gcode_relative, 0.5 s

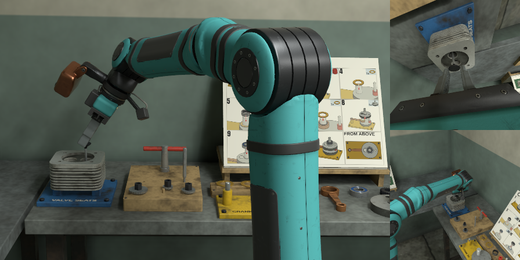R 742 131 981, 25 47 -85, -89 47 0, 26. Camera -537 466 1354, 87 -42 -26, -43 -90 2

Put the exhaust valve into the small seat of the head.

G91 G1 X0.1 Y-0.3 Z-12.9 A0.0 B0.0 C0.0 S21.8
